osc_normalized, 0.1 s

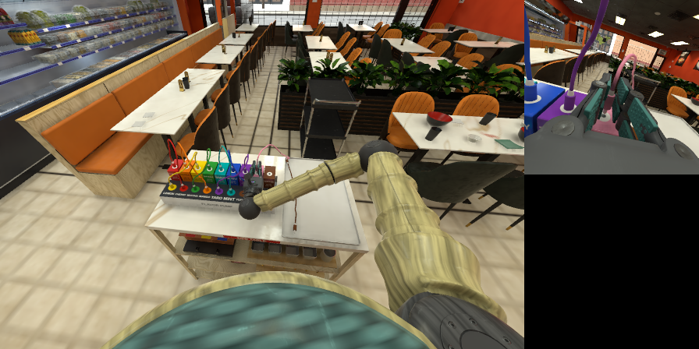R 753 -115 1087, 96 -29 2, -29 -96 0, 14. Base. Head -11 46. Camera 129 -16 1687, 68 -14 -72, -19 -98 0

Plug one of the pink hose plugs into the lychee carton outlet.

[-0.002, 0.000, -0.022, 0.000, 0.000, 0.000, 1.00, 0.000, 0.000, 0.000, 0.000, 0.000]
